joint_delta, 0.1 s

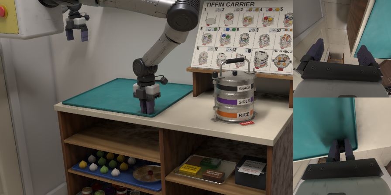R joints 70 57 -125 115 50 -52 75, 325 -306 22, 0 0 -100, 3 -100 0, 17. L joints 54 43 -50 92 64 -103 37, 559 300 238, 0 0 -100, 0 -100 0, 94. Torso joints 491. Base. Camera -860 -1215 532, 76 58 -29, 60 -80 -5

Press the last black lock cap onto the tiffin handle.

R509507501510506493495483 B500500500
